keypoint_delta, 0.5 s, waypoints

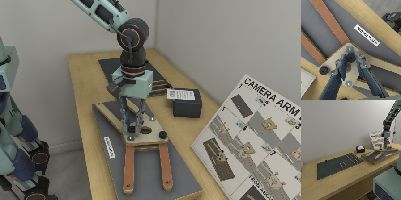R -34 428 524, 0 100 0, -96 0 28, 23. Base. Camera 541, 3 53 85, 100 -5 0

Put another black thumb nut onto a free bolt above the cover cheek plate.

R494508486494500502509501498 B500500500
